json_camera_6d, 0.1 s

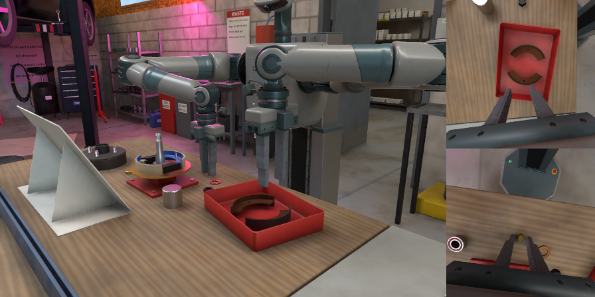R -50 76 1242, 2 96 28, 65 20 -74, 31. L 112 67 835, 2 96 28, 73 -21 65, 47. Camera 437, -2 -96 -28
{"right": {"position": [-0.050, 0.076, 1.242], "rotation": [0.764, -0.194, 0.615, 0.645, 0.199, -0.738], "gripper": 0.031}, "left": {"position": [0.112, 0.067, 0.835], "rotation": [-0.679, -0.190, 0.709, 0.734, -0.206, 0.648], "gripper": 0.047}}

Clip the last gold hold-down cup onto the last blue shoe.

{"right": {"position": [-0.050, 0.075, 1.242], "rotation": [0.764, -0.195, 0.615, 0.645, 0.200, -0.737], "gripper": 0.000}, "left": {"position": [0.112, 0.067, 0.835], "rotation": [-0.679, -0.189, 0.709, 0.734, -0.206, 0.648], "gripper": 0.047}}
